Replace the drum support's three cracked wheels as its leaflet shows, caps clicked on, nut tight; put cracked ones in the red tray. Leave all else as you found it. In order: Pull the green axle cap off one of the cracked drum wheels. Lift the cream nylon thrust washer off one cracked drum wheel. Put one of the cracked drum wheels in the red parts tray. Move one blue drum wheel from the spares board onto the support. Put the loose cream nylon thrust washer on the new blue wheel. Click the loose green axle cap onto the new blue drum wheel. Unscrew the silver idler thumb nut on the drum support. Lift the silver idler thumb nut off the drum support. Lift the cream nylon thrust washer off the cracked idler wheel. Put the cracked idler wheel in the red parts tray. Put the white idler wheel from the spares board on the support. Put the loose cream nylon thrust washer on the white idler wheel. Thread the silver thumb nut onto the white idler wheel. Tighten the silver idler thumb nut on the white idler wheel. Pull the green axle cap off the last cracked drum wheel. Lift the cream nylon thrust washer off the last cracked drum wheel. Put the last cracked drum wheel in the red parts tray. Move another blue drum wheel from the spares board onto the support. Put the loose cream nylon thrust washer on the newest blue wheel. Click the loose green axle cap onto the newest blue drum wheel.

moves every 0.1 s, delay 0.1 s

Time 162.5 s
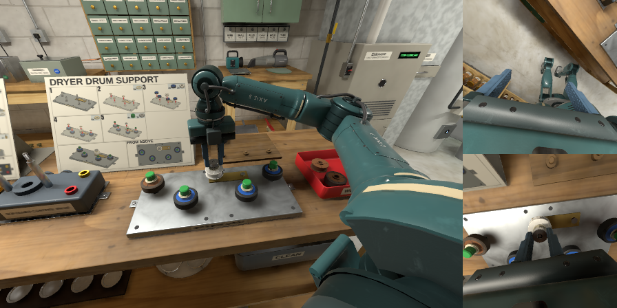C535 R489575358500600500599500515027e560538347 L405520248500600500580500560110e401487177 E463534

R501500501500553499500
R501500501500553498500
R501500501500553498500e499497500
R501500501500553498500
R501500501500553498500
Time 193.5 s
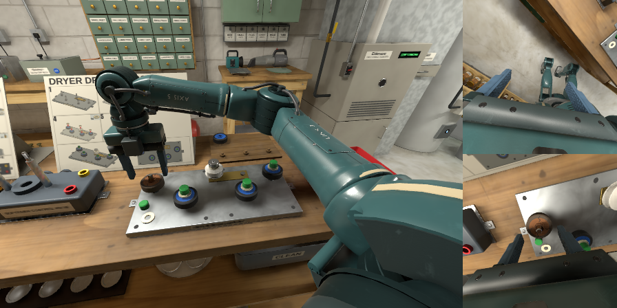C535 R449574344500600499599500515069e522532345 L405519248500600500580500560110e401487177 E463534

R500519501
R500514499
R500508500
R500503500
hold
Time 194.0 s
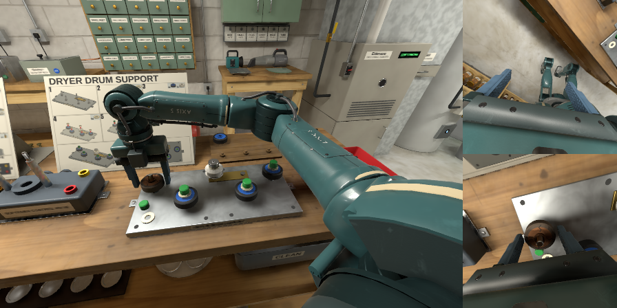C535 R449582345500600500599500515069e523537346 L405519248500600500580500560110e401487177 E463534

hold
R500500500500500500460
R500500500500500500460
R500500500500500500460
R500500500500500500460
R500500500500500500490
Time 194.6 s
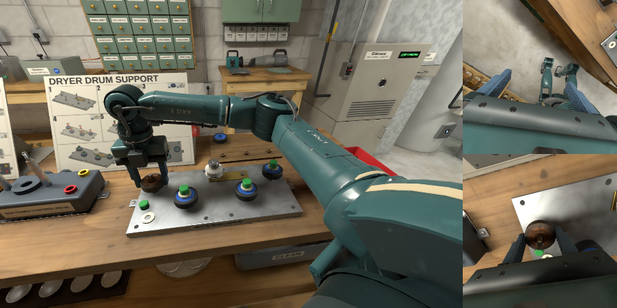C535 R449582345500600500599500515057e523537346 L405519248500600500580500560110e401487177 E463534

R500500500500500500490
R500495500500500500490
R500486500
R500475500
R501468500
R512471503500501500500
R529482507500502500500
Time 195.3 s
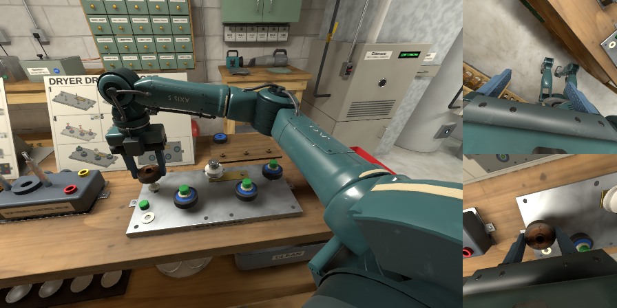C535 R449572345500600500599500515057e522532345 L405519248500600500580500560110e401487177 E463534

R542491509500503500500e541495507
R549497510500504499500
R551499511500504499500
R551500512500504500500
R551500512499504500500
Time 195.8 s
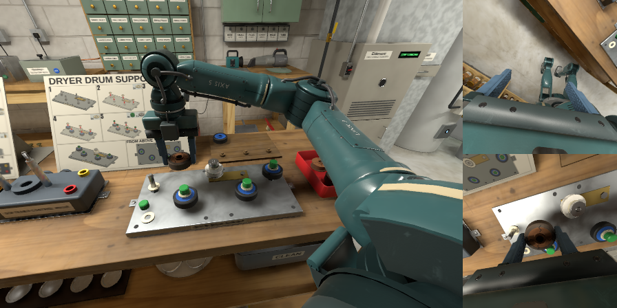C535 R471567350500600500600500509057e544530348 L405519248500600500580500560110e401487177 E463534

R551500511499504499500
R551500511500504499500
R551500511500504499500
R551500511500503500500
R551500511500503500500
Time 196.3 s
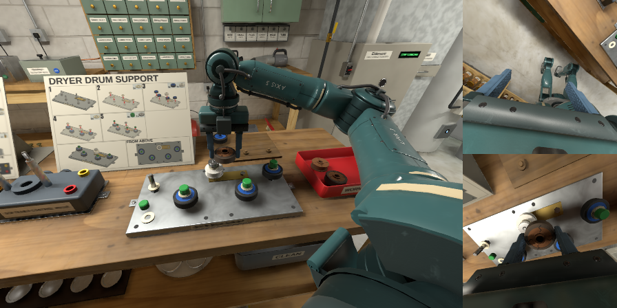C535 R500567356500600500600500501057e570534344 L405519248500600500580500560110e401487177 E463534

R551500512500504499500
R551500512500504499500
R551499512500504500500
R552499511500504500500
R551500511500504499500
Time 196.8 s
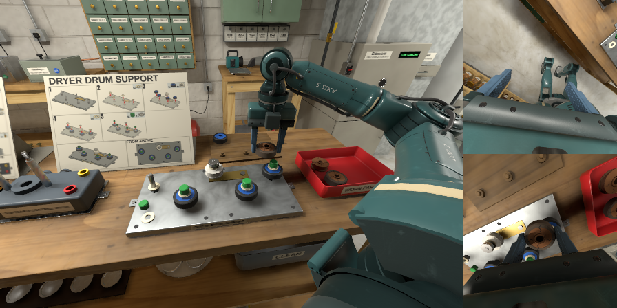C535 R528567362500600500600500494057e592537332 L405519248500600500580500560110e401487177 E463534

R550500512500504499500
R551499512500504500500
R551499511500504500500
R551500511501504499500
R551500512501504499500
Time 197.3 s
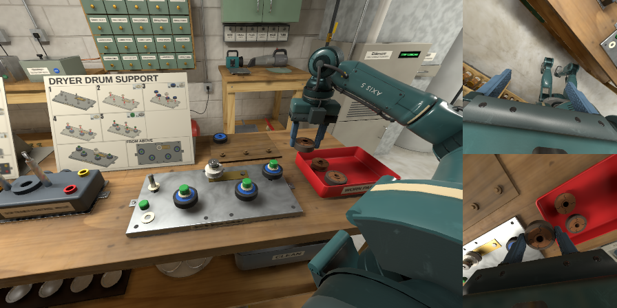C535 R556567368499600500599500487057e605539318 L405519248500600500580500560110e401487177 E463534

R550500512500504500500
R549501511500504500500e508505488 Le499500500
R545504510500504499500
R539507509500504499500
R531511507
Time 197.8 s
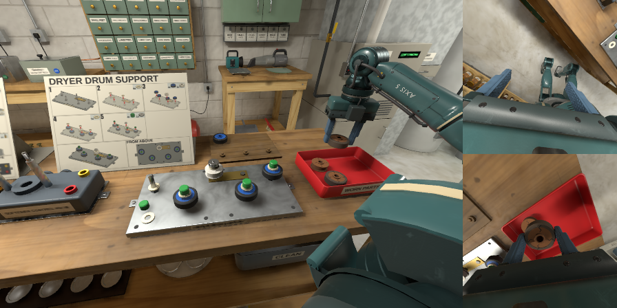C535 R583568374499600500598501479057e610540310 L404520248500600500580500560110e401487177 E463534

R522514505501501500500
R514514503
R507511501
R502507501
R500503500
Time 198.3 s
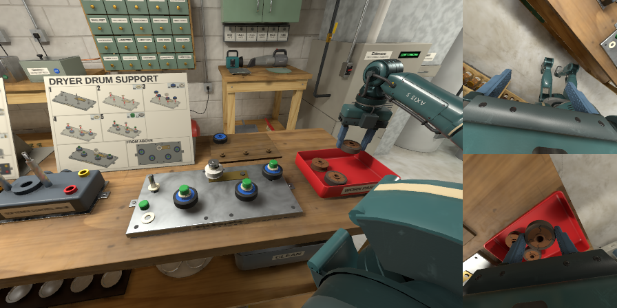C535 R595575376500600500597500477057e612541307 L405520248500600500580500560110e401487177 E463534

hold
R499500500
hold
hold
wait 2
R500506500
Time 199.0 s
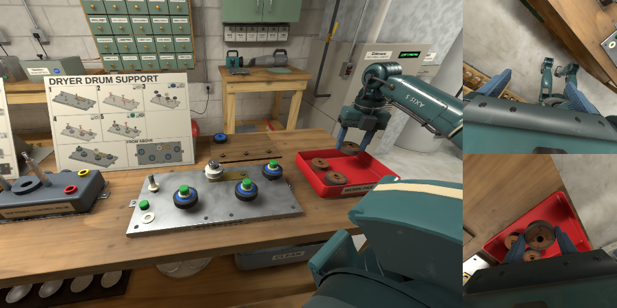C535 R595576376500600500597500477057e612541306 L405520248500600500580500560110e401487177 E463534

R500512500
R501518500
R500521500
R500520500
R500517500
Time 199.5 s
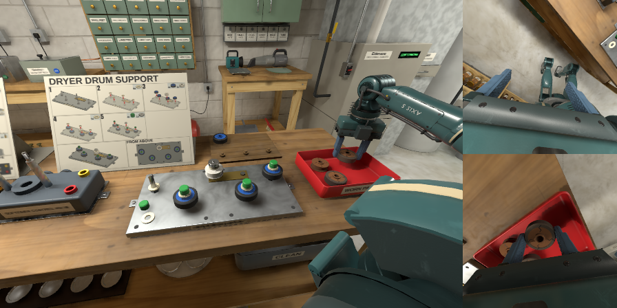C535 R595585376500600500597500477057e613541305 L405520248500600500580500560110e401487177 E463534

R500513500
R500509500
hold
hold
hold
R500501500500500500513
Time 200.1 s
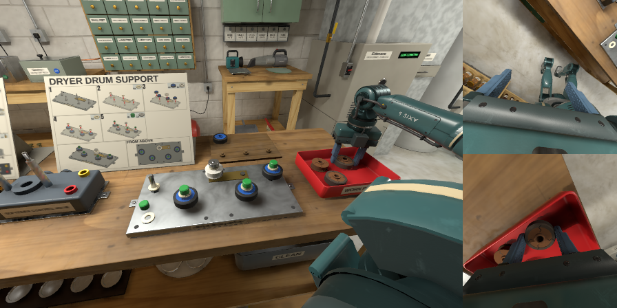C535 R595590376500600500597500477057e613540304 L405520248500600500580500560110e401487177 E463534

hold
hold
hold
R500495500e499503501
R500486500e498504502
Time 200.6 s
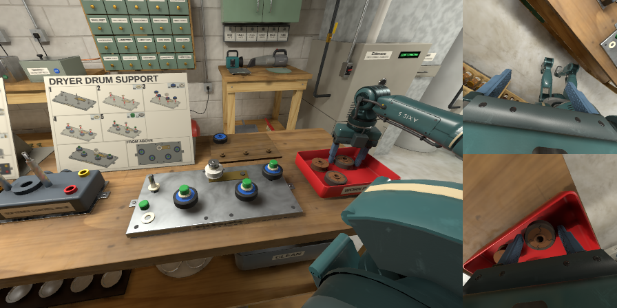C535 R595590376500600500597500477070e613540304 L405520248500600500580500560110e401487177 E463534

R499477500
R497471501
R488474504500499500500
R474483510500497500500
R462493514501496500500
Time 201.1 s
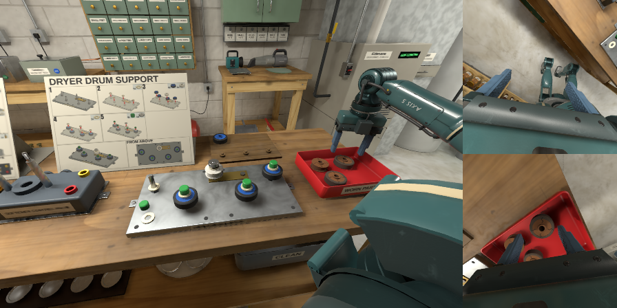C535 R592578377500600501597500478070e612541307 L405520248500600500580500560110e401487177 E463534

R456498516501496500500
R453500516501495500500
R453501516502495500500
R453501517502495500500
R453500517502495500500
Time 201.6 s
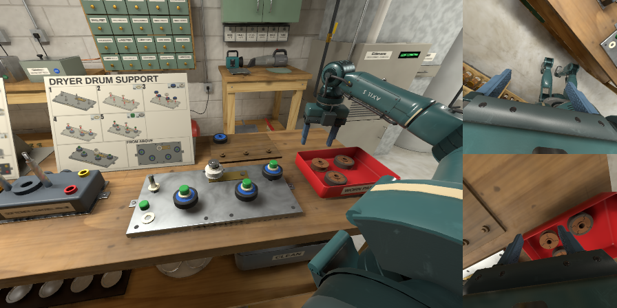C535 R569576386500600503599500486070e603539320 L405520248500600500580500560110e401487177 E463534

R452500517502495500500
R453500516502495500500
R453500517502495500500e469495523
R453500517502495500500
R453500517502495500500
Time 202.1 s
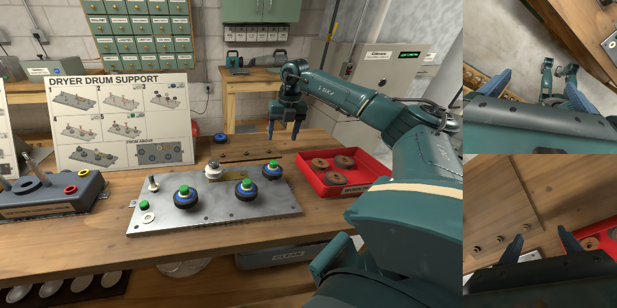C535 R543576395500600506600500496070e587538335 L405520248500600500580500560110e401487177 E463534

R453501516501495500500
R453501516501495501500
R453500517502495501500
R454500517503495500500
R456500516502495500500
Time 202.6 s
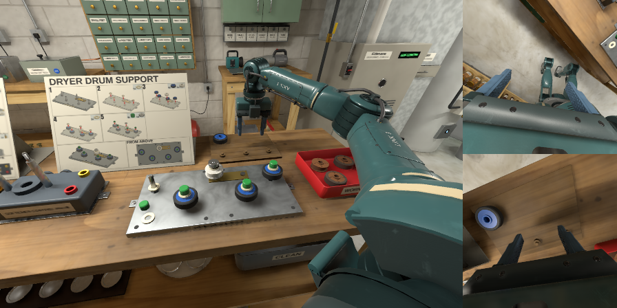C535 R516576405499600508600501505070e565536345 L405520248500600500580500560110e401487177 E463534

R460500514502496500500
R465500513502497500500
R471501511502497500500
R476502509501497500500
R483503506501498500500
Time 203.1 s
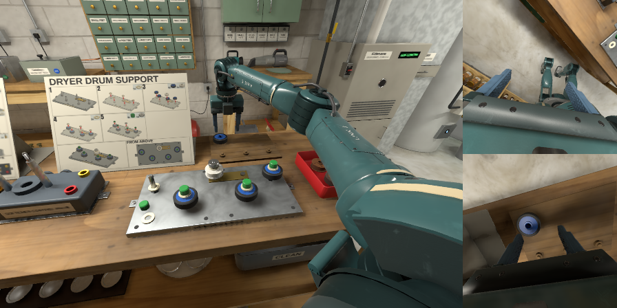C535 R496576412499599511599500513070e542534348 L405520248500600500580500560110e401487177 E463534

R489505504
R495505502
hold
hold
hold
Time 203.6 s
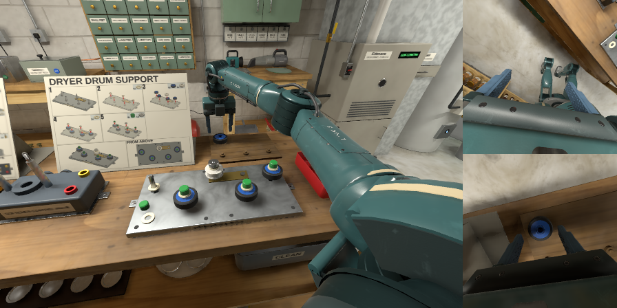C535 R490578414499599511599500514070e534535348 L405520248500600500580500560110e401487177 E463534

hold
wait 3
R500507500500499500504
R501514501
R501518501
R500518500
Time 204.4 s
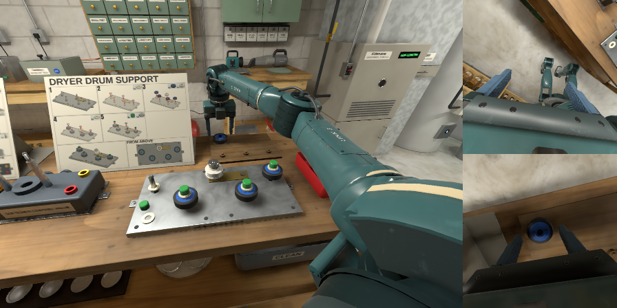C535 R491582415499599512599500515074e535536348 L405520248500600500580500560110e401487177 E463534

R500515500
R500510500
R500505500
hold
hold
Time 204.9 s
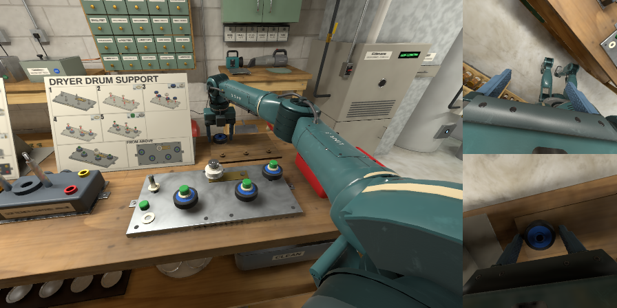C535 R490588415499599512599500515074e536539348 L405520248500600500580500560110e401487177 E463534

hold
R500500500500500500460
R500500500500500500460
R500500500500500500460
R500500500500500500460
R500500500500500500490
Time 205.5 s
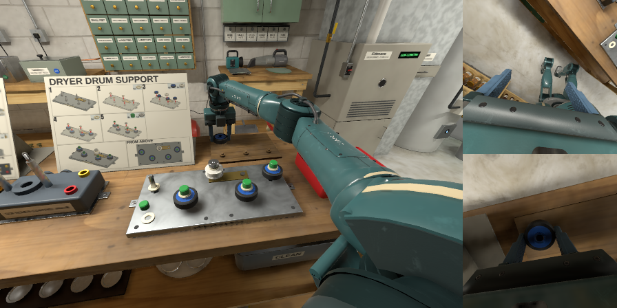C535 R490588415499599512599500515056e536539348 L405520248500600500580500560110e401487177 E463534

R500500500500500500490
R500495500500500500490
R500485500
R500475500
R500467500
R499465496
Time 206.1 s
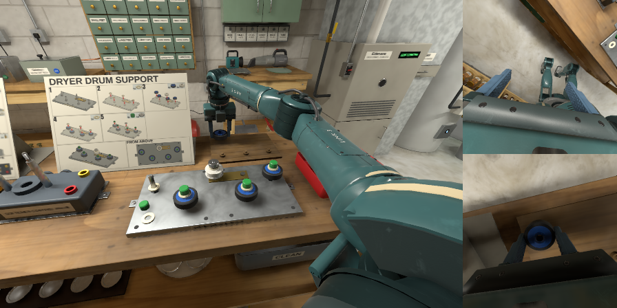C535 R491582415498599512599500515055e535536348 L405520248500600500580500560110e401487177 E463534

R498465489
R498471479
R496480468
R495489458
R494494451
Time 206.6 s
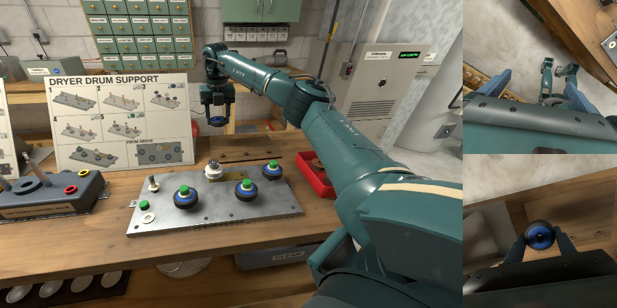C535 R489566406498599512599500515055e542530348 L405520248500600500580500560110e401487177 E463534

R492497448e524499498
R488499447
R483500449
R478501451
R472501454
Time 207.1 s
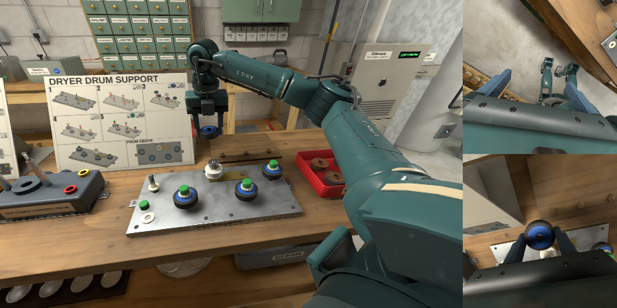C535 R483564378498599513599500515055e552530348 L405520248500600500580500560110e401487177 E463534

R466501458
R462501463
R460501467
R462500471
R467500475
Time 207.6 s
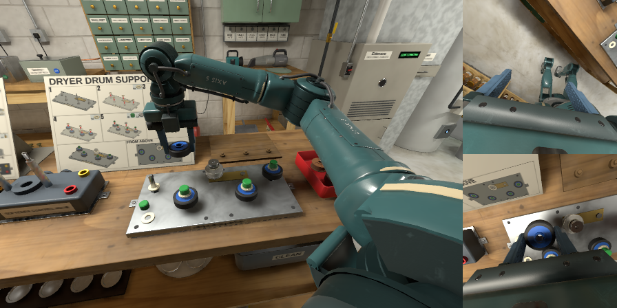C535 R464564356499599512599500515055e537529348 L405520248500600500580500560110e401487177 E463534

R472500480
R477501484
R484503488
R490505493
R495505497
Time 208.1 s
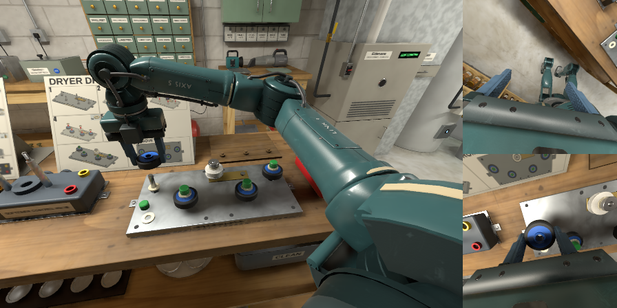C535 R450565346499599512599500515055e523528345 L405520248500600500580500560110e401487177 E463534

hold
hold
hold
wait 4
R500507500
R500516500
